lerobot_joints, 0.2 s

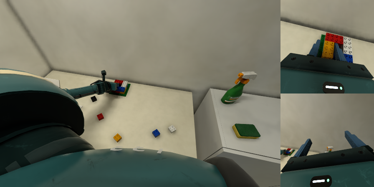R joints 49 63 -4 132 -113 61 11, 456 -237 1380, 89 45 -7, 45 -84 30, 110. L joints 18 54 -41 62 1 -16 -105, 535 554 787, 76 27 -59, 34 -94 1, 44. Torso joints 474. Base. Head 33 48. Camera 95 43 1400, 56 37 -74, 55 -84 0
{"right_j1.pos": 48.8, "right_j2.pos": 63.0, "right_j3.pos": -3.8, "right_j4.pos": 132.2, "right_j5.pos": -112.6, "right_j6.pos": 60.7, "right_j7.pos": 11.3, "right_grip.pos": 100, "left_j1.pos": 17.5, "left_j2.pos": 53.8, "left_j3.pos": -40.9, "left_j4.pos": 62.5, "left_j5.pos": 0.6, "left_j6.pos": -15.6, "left_j7.pos": -105.5, "left_grip.pos": 40, "t1.pos": 474.1, "forward.pos": 0.0, "left.pos": 0.0, "turn_left.pos": 0.0, "pan.pos": 33.0, "tilt.pos": 47.9}

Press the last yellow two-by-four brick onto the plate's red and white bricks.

{"right_j1.pos": 48.8, "right_j2.pos": 63.0, "right_j3.pos": -3.9, "right_j4.pos": 132.2, "right_j5.pos": -112.7, "right_j6.pos": 60.7, "right_j7.pos": 11.3, "right_grip.pos": 100, "left_j1.pos": 17.5, "left_j2.pos": 53.4, "left_j3.pos": -40.6, "left_j4.pos": 62.1, "left_j5.pos": -0.1, "left_j6.pos": -15.6, "left_j7.pos": -105.5, "left_grip.pos": 40, "t1.pos": 474.2, "forward.pos": 0.1, "left.pos": 0.0, "turn_left.pos": 0.0, "pan.pos": 33.1, "tilt.pos": 47.9}
